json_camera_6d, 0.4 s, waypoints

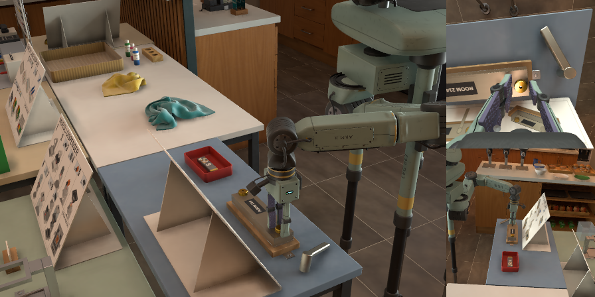R 141 188 1231, 4 88 47, 36 43 -83, 33. Base. Camera 1621, -4 -88 -47
{"arm": {"position": [0.141, 0.188, 1.231], "rotation": [0.934, -0.203, 0.295, 0.355, 0.429, -0.831], "gripper": 0.033}, "base": [0.000, 0.000, 0.000]}

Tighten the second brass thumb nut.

{"arm": {"position": [0.142, 0.188, 1.231], "rotation": [0.290, -0.460, 0.839, 0.956, 0.100, -0.276], "gripper": 0.033}, "base": [0.000, 0.000, 0.000]}
